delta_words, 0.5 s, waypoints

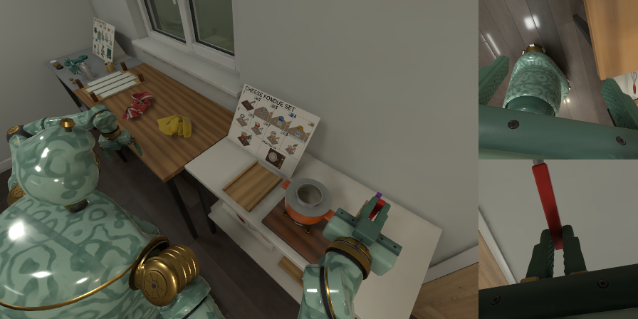R 266 403 222, 69 5 72, -73 1 69, 12. L -525 685 650, 0 100 -1, 97 0 25, 110. Base. Camera 824, -3 75 67, 100 4 0

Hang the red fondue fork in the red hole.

R down 12 tipleft 1 close 12 L right 0 B500500500
